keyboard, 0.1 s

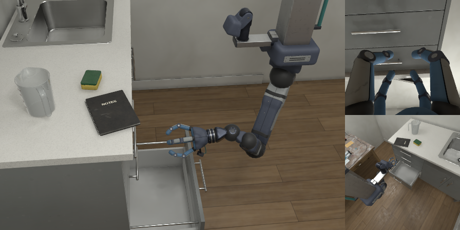R -1 1073 1053, -99 12 -11, -2 -73 -68, 60, tips 0 -38 146, 38 0 146, 0 38 146, -38 0 146. Base. Camera 1813, 0 66 75, 100 -1 0

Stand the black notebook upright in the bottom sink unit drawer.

> a9 r20 s9 e1 j1
